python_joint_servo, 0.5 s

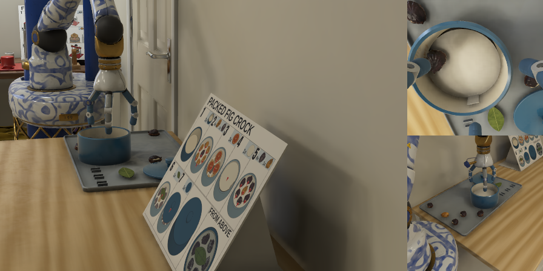R joints -27 40 -20 90 16 53 -43, 557 121 907, -1 0 -100, 70 71 0, 112, tips 0 -65 147, 56 32 147, -54 32 147. Torso joints 527. Base. Camera 2337 -142 1341, -93 27 -25, 28 96 1
arm.servo_j([-0.478, 0.690, -0.343, 1.575, 0.271, 0.930, -0.751])
arm.gripper.move(0.112)
arm.move_thumb(0.000, -0.065, 0.147)
arm.move_index(0.056, 0.032, 0.147)
arm.move_middle(-0.054, 0.032, 0.147)
torso.move(0.527)
base.move(0.000, 0.000, 0.000)

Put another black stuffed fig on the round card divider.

arm.servo_j([-0.617, 0.786, -0.523, 1.462, 0.432, 1.017, -0.053])
arm.gripper.move(0.077)
arm.move_thumb(0.000, -0.052, 0.147)
arm.move_index(0.038, 0.021, 0.147)
arm.move_middle(-0.035, 0.020, 0.147)
